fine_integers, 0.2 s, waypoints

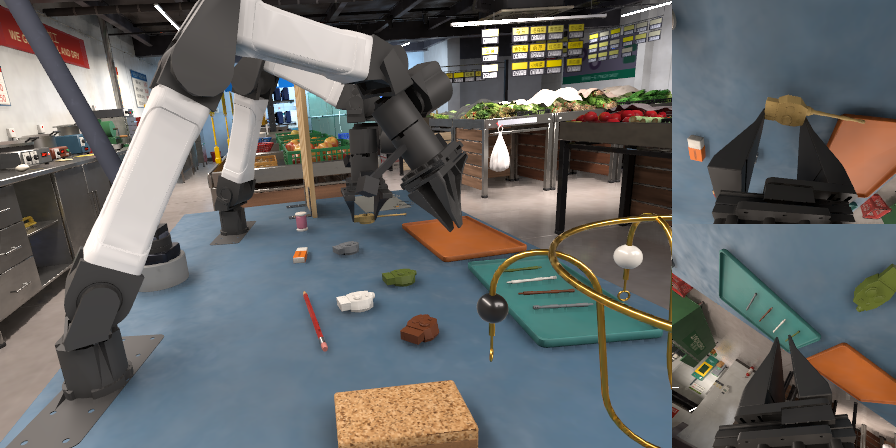R 498 -122 107, 53 -14 -84, -64 58 -50, 13. L 382 212 40, -2 0 -100, 100 9 -2, 46. Camera 360 -707 274, -4 96 -26, 100 2 -8
49845,-12167,10687,-11632,23886,-5095,1276,38214,21170,4016,-21037,-23101,263,4618

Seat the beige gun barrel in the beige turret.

52882,-13268,9617,-9016,24939,-3887,1275,38176,21639,2868,-21304,-22832,114,4422
